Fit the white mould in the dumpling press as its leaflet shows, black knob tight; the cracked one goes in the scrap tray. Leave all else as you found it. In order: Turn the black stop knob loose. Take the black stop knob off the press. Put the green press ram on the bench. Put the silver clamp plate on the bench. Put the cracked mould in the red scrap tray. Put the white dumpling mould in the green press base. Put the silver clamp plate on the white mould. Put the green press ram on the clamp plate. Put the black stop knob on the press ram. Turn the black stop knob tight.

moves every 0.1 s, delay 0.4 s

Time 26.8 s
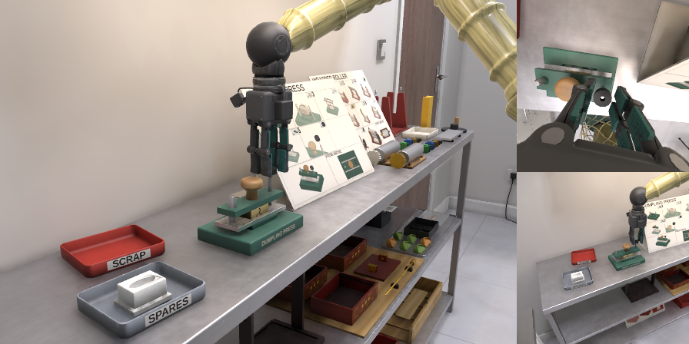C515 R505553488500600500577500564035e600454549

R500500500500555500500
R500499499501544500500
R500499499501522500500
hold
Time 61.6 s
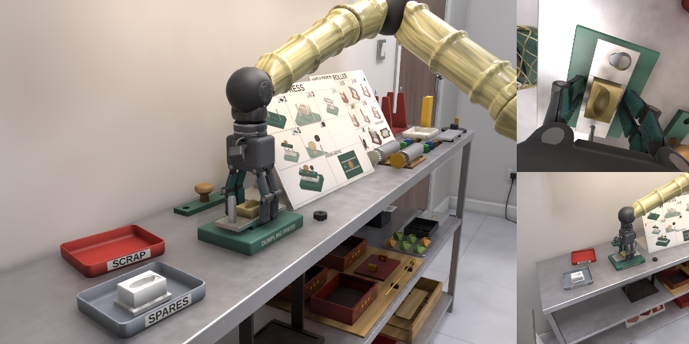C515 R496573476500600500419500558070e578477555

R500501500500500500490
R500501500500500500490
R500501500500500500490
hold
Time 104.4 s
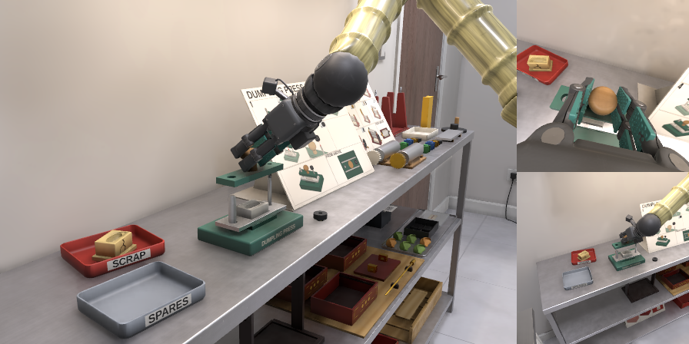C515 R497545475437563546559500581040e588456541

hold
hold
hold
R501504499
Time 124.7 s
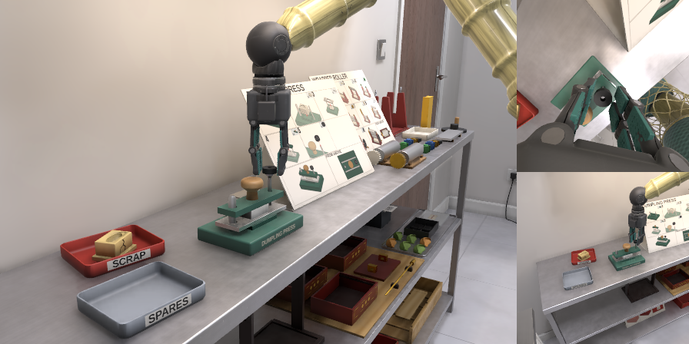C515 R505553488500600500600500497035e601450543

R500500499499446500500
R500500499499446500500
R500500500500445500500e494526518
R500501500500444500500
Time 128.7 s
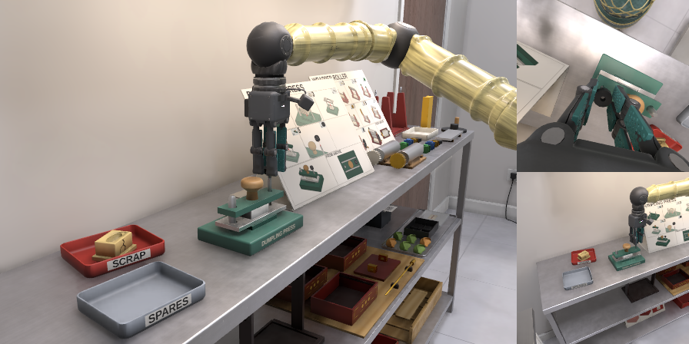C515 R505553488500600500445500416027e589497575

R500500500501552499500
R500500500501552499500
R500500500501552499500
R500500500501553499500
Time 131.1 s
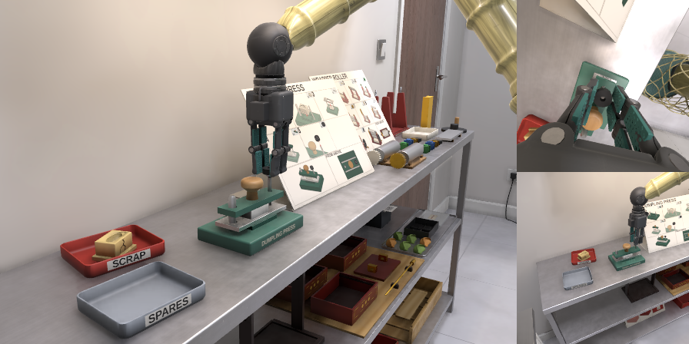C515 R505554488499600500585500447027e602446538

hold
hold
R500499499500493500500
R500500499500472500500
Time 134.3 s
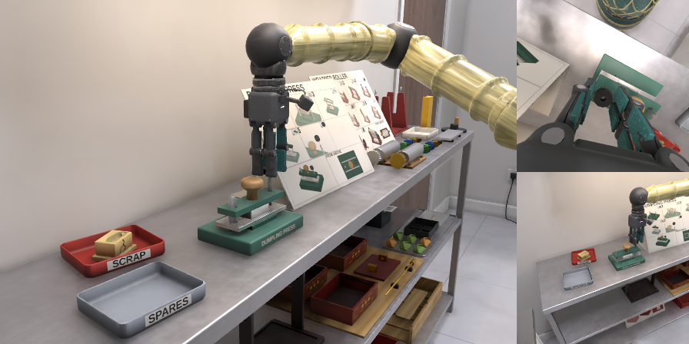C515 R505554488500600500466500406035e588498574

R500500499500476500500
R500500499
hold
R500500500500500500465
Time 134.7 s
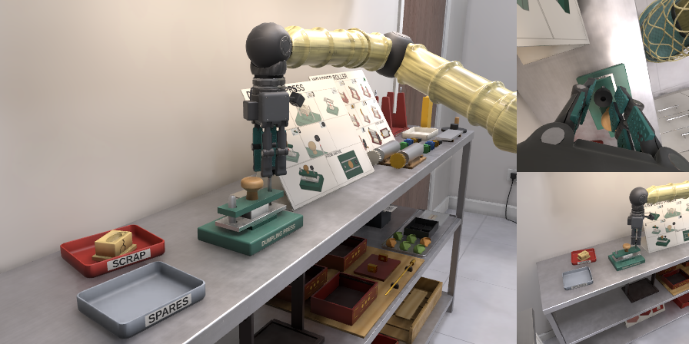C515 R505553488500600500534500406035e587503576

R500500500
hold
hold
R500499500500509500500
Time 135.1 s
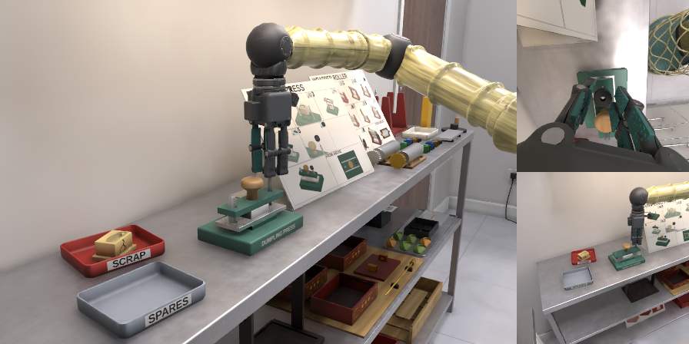C515 R505554488500600500554500416035e586505576

R500499500500529500500
R500499500500545500500e503491498
R500499500501552500500
R500499500501553500500
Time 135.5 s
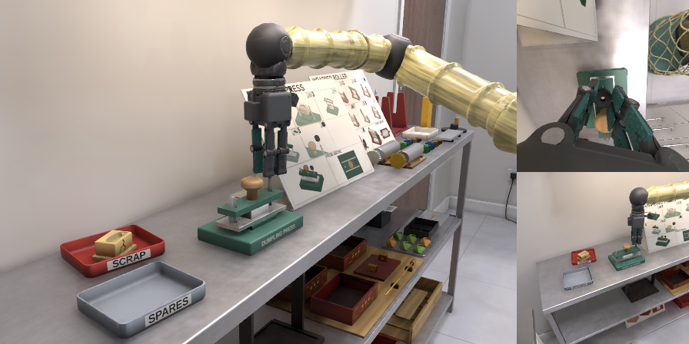C515 R505554488500600500552500415024e586505576

R500499500500553500500
R500499500501552500500e503489497
R500499500501553499500
R500499500500553499500
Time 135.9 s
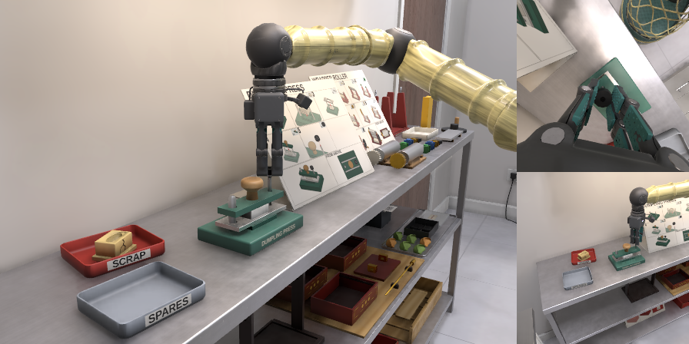C515 R505554488500600500488500401024e587501575

R500499500501552500500
R500499500501552500500
R500499500501552499500
R500499500501552499500
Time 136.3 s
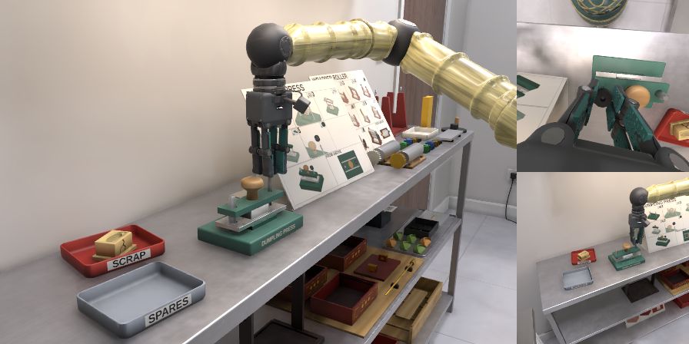C515 R505554488500600499421500439024e589496574

R500499500501553499500e503486493
R500499500501553499500
R500499500500552499500
R500499500500552499500
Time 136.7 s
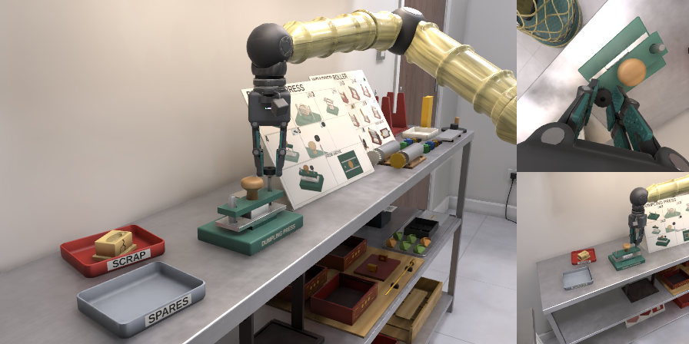C515 R505554488500600500401500514024e591489572

R500499500500552499500
R500499500500552499500
R500499500500553499500
R500499500501554499500e504480487
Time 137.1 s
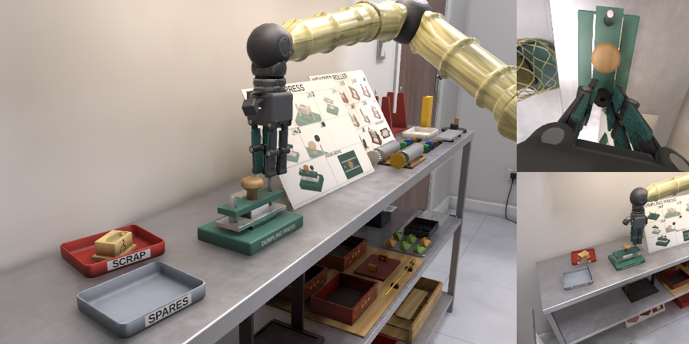C515 R505554488499600500440500580024e593482569

R500499500501555499500
R500499500501555499500
R500499500501555500500
R500499500501555500500
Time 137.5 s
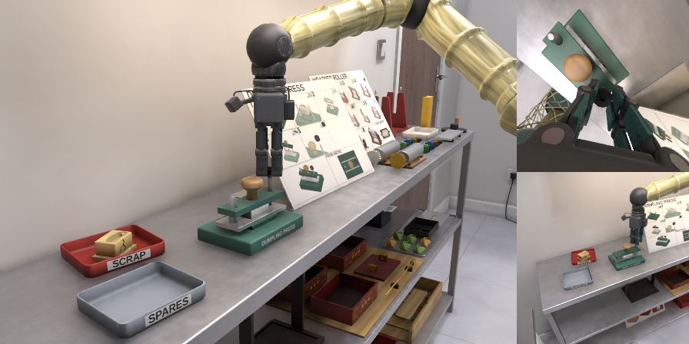C515 R505554488500600500516500599024e596473564

R500499500501554499500
R500499500501554499500
R500499500501555499500e504473473
R500499500501555499500
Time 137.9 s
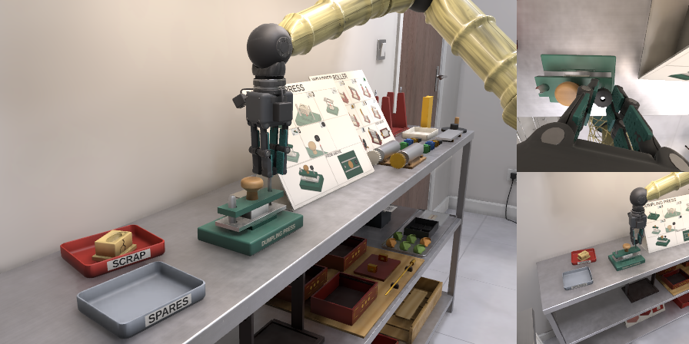C515 R505554488500600500584501554024e598464557

R500499500501545499500
R500499500501523499500
hold
hold
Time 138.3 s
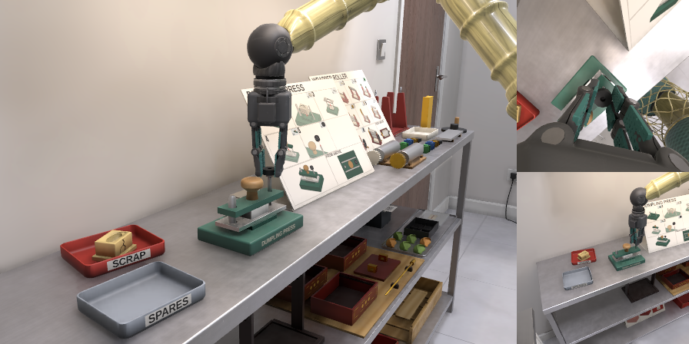C515 R505554488499600499597501475024e601452547

R500499500500500499510
hold
hold
hold
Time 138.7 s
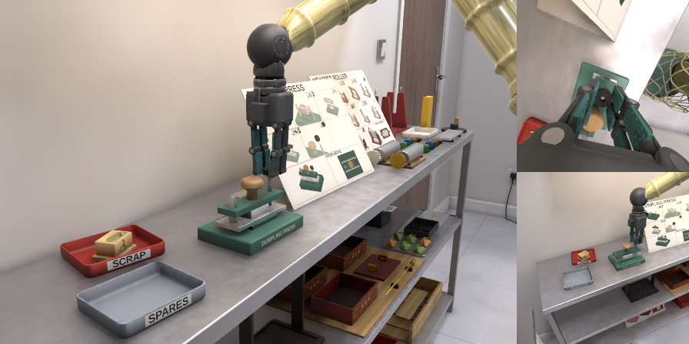C515 R505554488499600500584500446024e602446539

R500500499500497500500
R500500499500479500500
R500500500500458500500
R500501501500447500500
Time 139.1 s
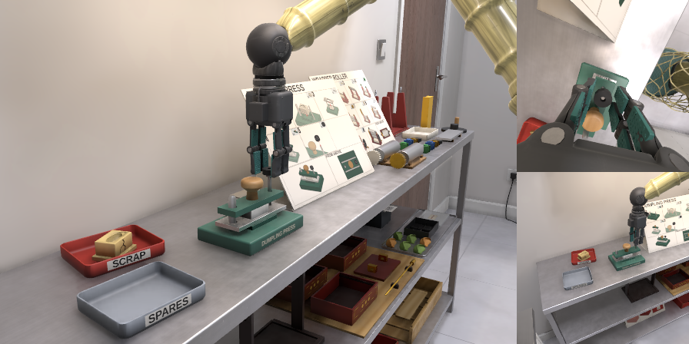C515 R505554488500600500584500446035e602446539

R500501500500445500500
R500500499499445500500
R500499499499446500500
R500500500500445500500
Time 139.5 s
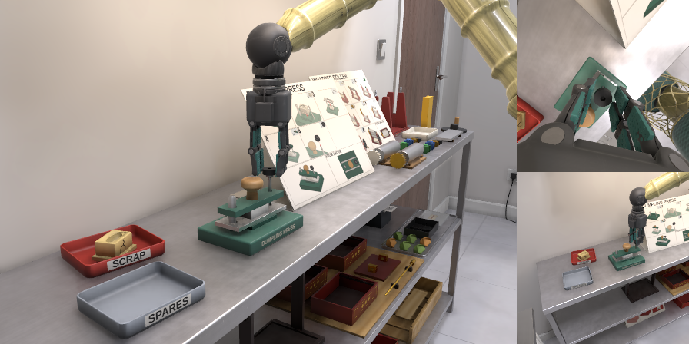C515 R505554488500600500599500486035e601451545

R500500500500445500500
R500500499499445500500
R500500499499445500500
R500501500500446500500e494524515
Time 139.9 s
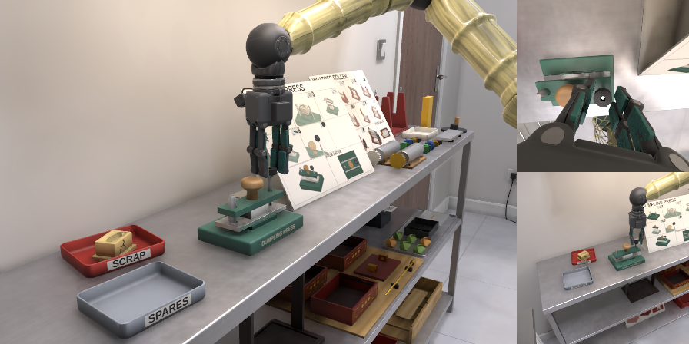C515 R505554488500600500583500555035e598463556

R500500499500448500500
R500500500499448500500
R500500500499448500500
R500501500500448500500
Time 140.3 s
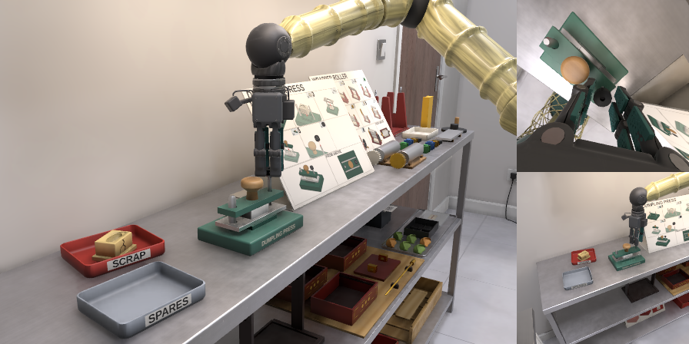C515 R505554488500600500504500600035e595473563

R500500499500448500500
R500500499499447500500
R500500499499447500500
R500500500500448500500
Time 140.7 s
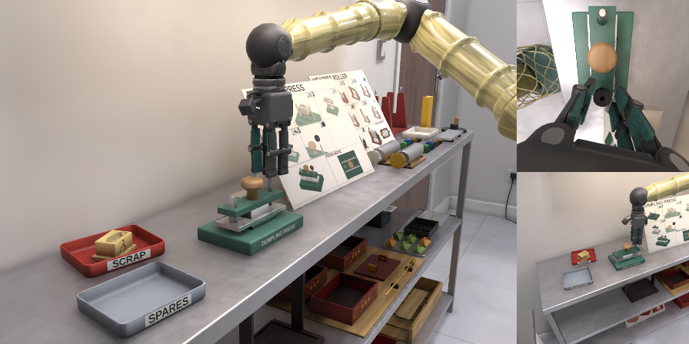C515 R505554488500600500432500573035e593482568

R500500500500448500500e495517506
R500500499500448500500
R500500499500448500500
R500500499500448500500
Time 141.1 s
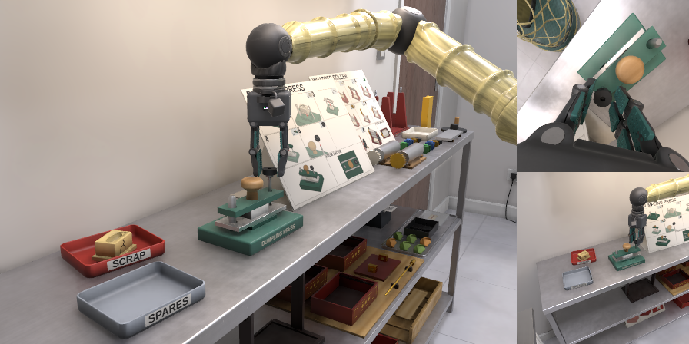C515 R505554488500600500400500502035e591488571

R500500499500447500500
R500500500499448500500
R500500500499448500500e496516505
R500500500500448500500
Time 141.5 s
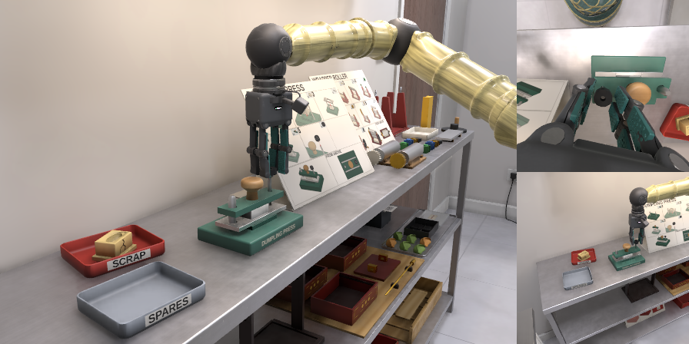C515 R505554488500600500428500430035e589495574

R500500499500448500500
R500500499500451500500
R500500499500469500500
R500500500
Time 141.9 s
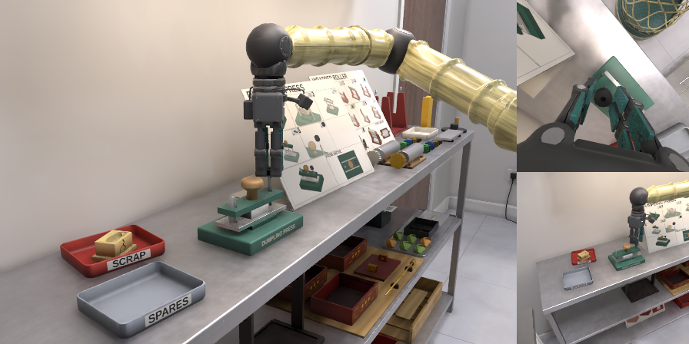C515 R505554488500600500499500400035e588501575

hold
R500500499500500500465
R500500499
hold
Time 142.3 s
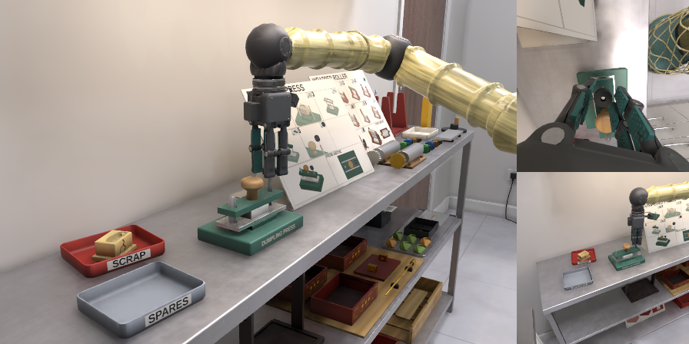C515 R505554488500600500554500416035e586505576

hold
R500499500500504500500
R500500500500522500500
R500500500501541500500e502493499
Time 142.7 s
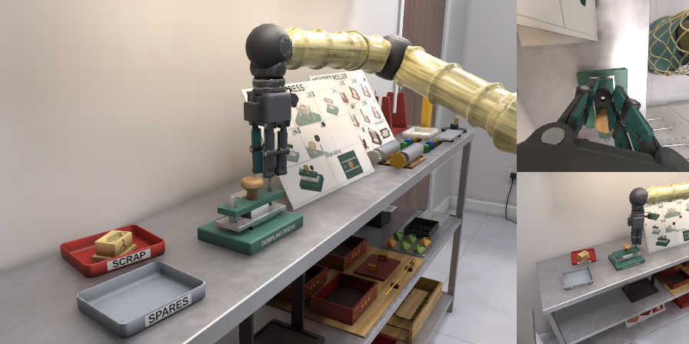C515 R505554488500600500554500416027e586505576

R500500500501550500500
R500500500500551500500
R500500500501552500500
R500500500501551500500
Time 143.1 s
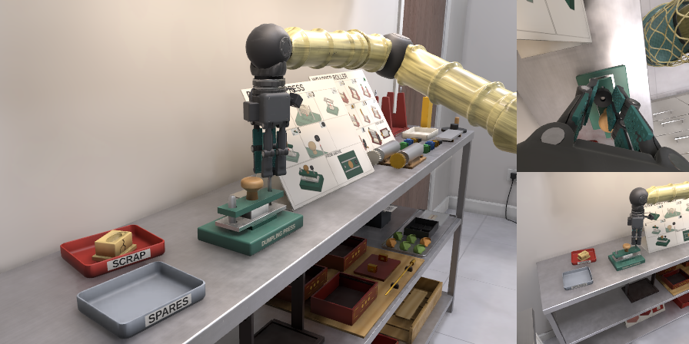C515 R505554488500600500533500406026e586504576

R500500500500551500500
R500500500500551500500e503489496
R500500500501552499500
R500500500501552499500
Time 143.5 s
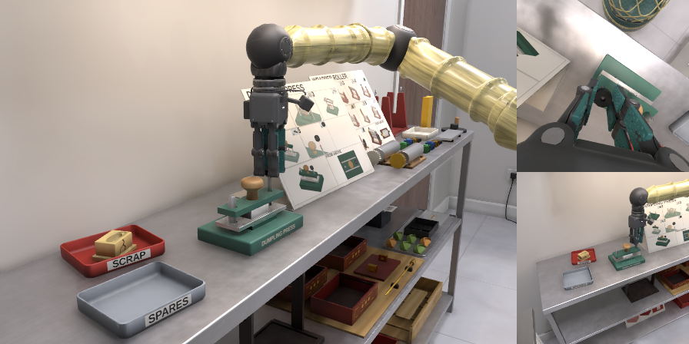C515 R505554488500600500457500410026e588499575

R500500500501551500500
R500500500501551500500
R500499500500551499500e503487494
R500499500501551499500
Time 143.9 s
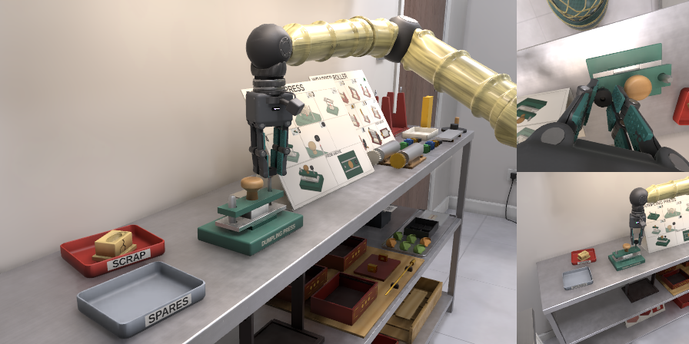C515 R505554488500600500406500466026e590494573

R500499500501551500500
R500499500501551500500
R500499500500552500500
R500499500500551500500e504484491
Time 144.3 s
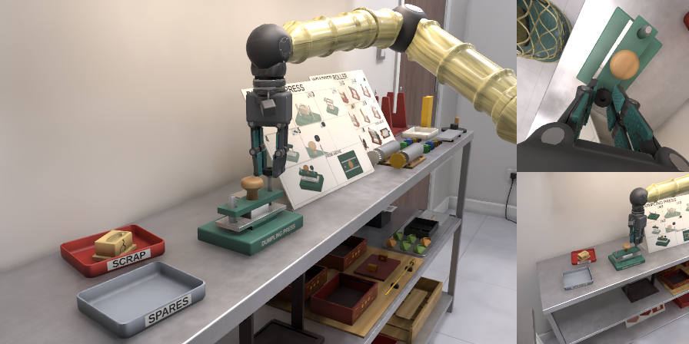C515 R505554488500600500409500541026e592487571

R500499500501551499500
R500499500501552499500
R500499500501552500500
R500499500501551500500
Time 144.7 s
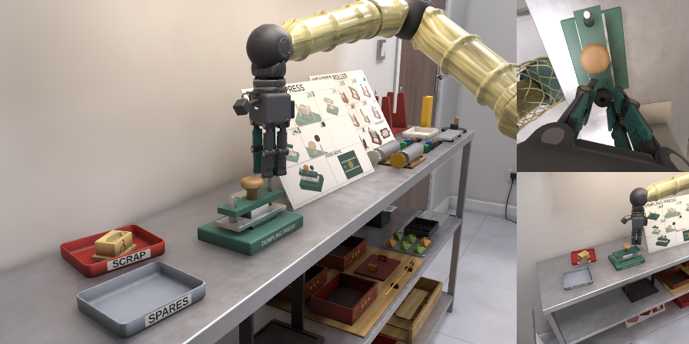C515 R505554488500600500464500593026e594480567

R500499500501552500500e504480486
R500499500501551500500
R500499500501545500500
R500499500500537500500
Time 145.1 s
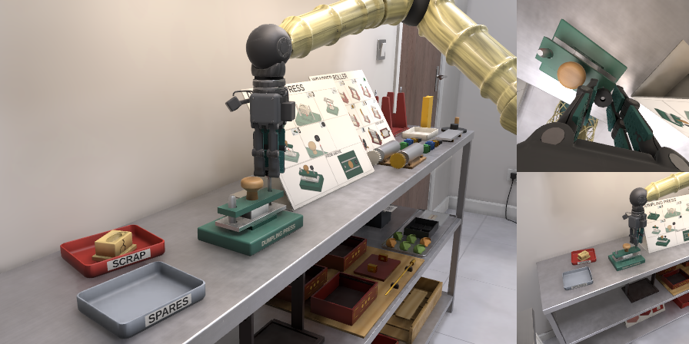C515 R505554488500600500540500592025e596472563

R500499500500530500500
R500499500500525500500
R500499500501513500500
R500499500501504500500
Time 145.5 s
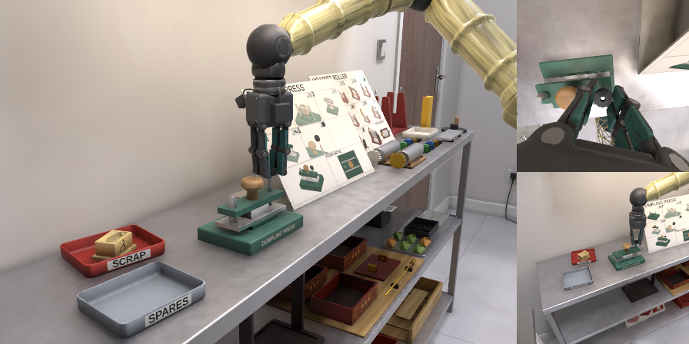C515 R505554488500600500588500547027e598463557

hold
hold
R500499500500510499500
R500499500500518499500
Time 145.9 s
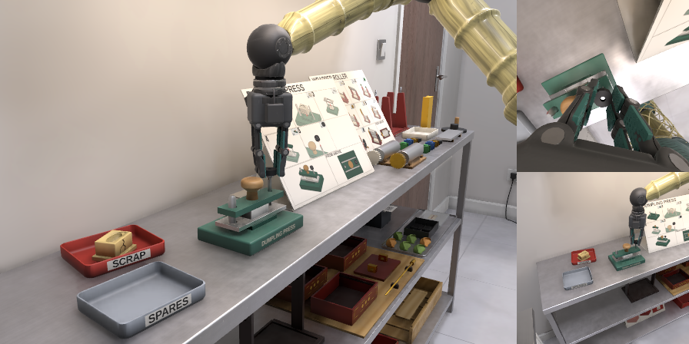C515 R505554488500600500598500521025e599459553

R500499500500514500500
hold
hold
R500499500501511500500
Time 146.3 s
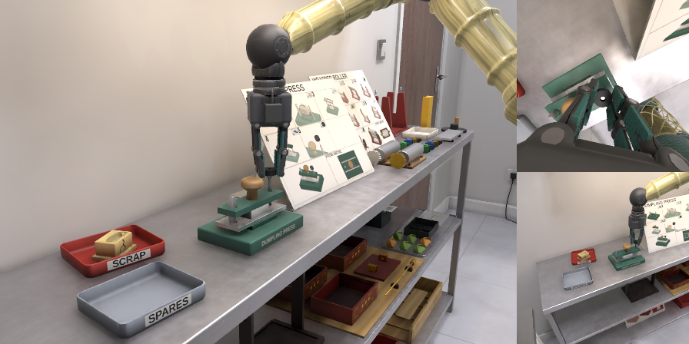C515 R505554488500600500599500512025e599458552

R500499500501519500500
R500499500500515500500
hold
hold
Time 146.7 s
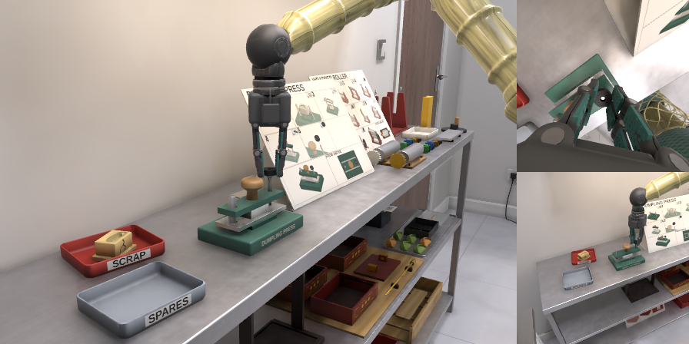C515 R505554488500600500600500503024e599456550

R500499500501512500500
R500499500501520500500
R500499500500515500500
R500499500500508500500
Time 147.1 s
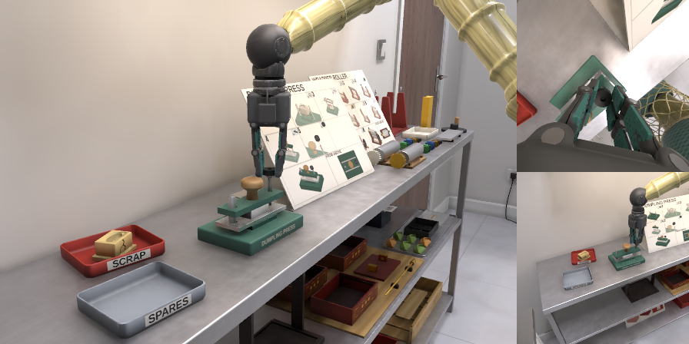C515 R505554488500600500599500488025e600454548

hold
hold
R500499500500504500516
hold
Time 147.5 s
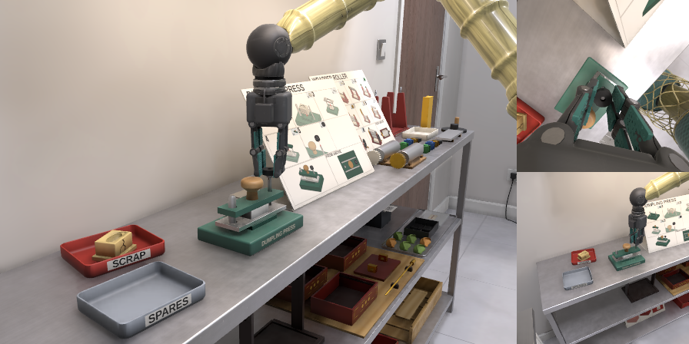C515 R505554488500600500596500473026e600451546

hold
R500500499
hold
hold
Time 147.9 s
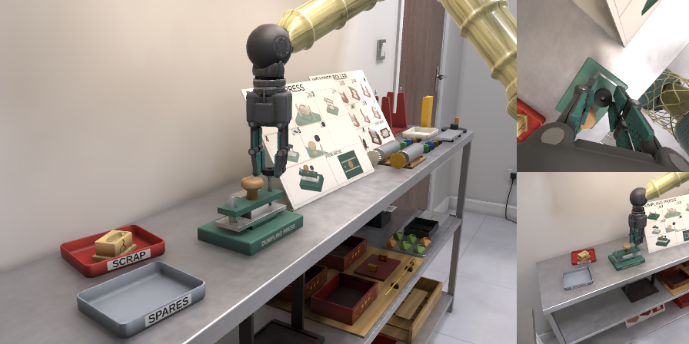C515 R505554488500600500596500471040e601451545

hold
R500490499
R500480500
R500474500503497501500
R500473500505492502540e508493494
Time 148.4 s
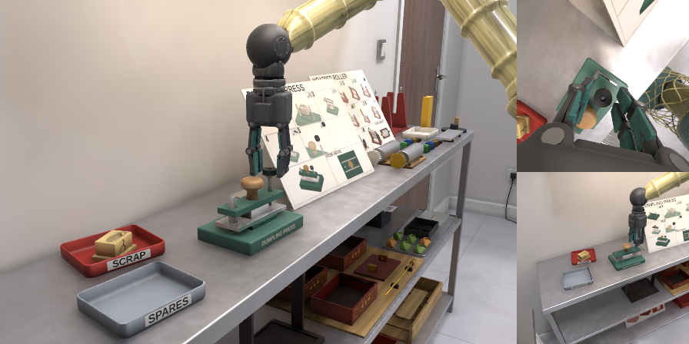C515 R505554488500600500595500469042e601451545

R499476500509486503540e507491492
R499482501513481505540e507488488
R499485500515478506534e508487486
R500485500516477506500e510488487
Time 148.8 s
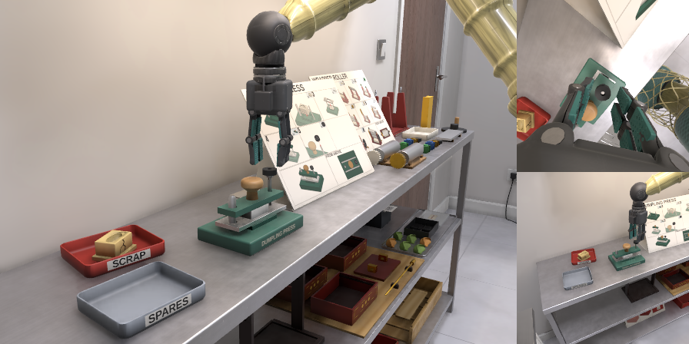C515 R505547488499600501596501471042e603449544

R500484500516477506500
R499484500516477506500
R499484500516477506500
R499485500515477506500e512500507
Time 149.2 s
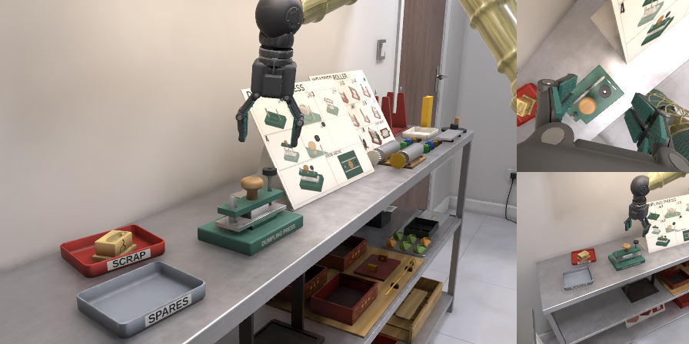C515 R505538488490598517599511498090e607444540

R499485501515477506500e508511520
R499485501515477507500e505518528
R499484500516477507500e507517526
R499484499515477506500e506519528
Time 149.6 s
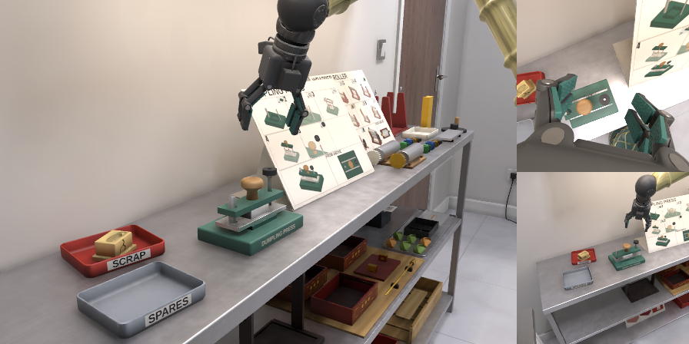C515 R505532488474591532594516531090e613439535

R499486499514479506500e508517524
R498488501513481506500e512511517
R499491500509486504500e509509513
R500493498506491502500e503510512
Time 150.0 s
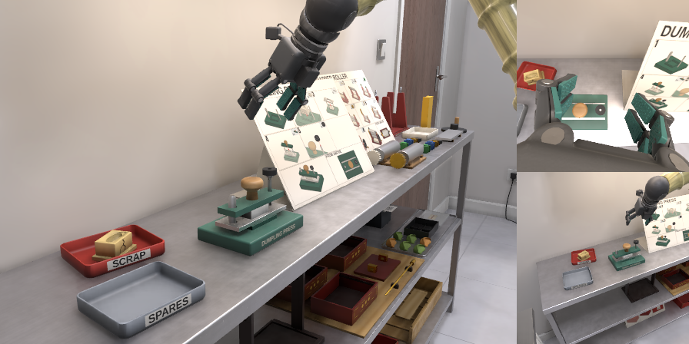C515 R504524489450577539572511569090e616445546

hold
hold
hold
hold
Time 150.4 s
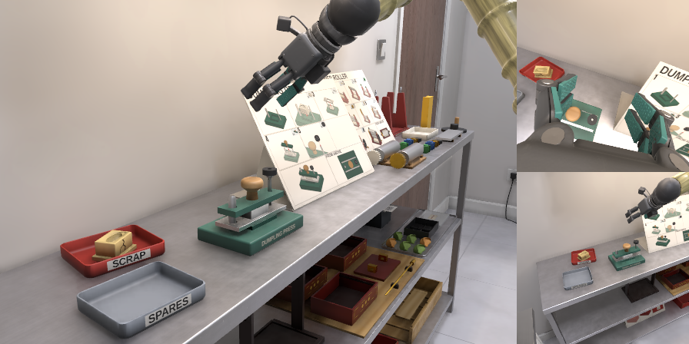C515 R504519488434566536549502587090e620451554

R500500500
hold
hold
hold
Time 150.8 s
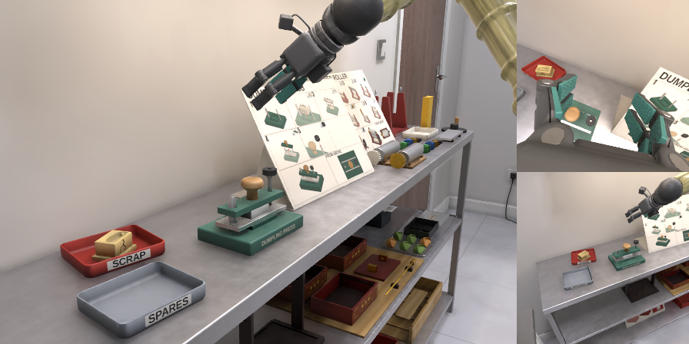C515 R504518488432565535546500589090e620453556

hold
hold
hold
hold
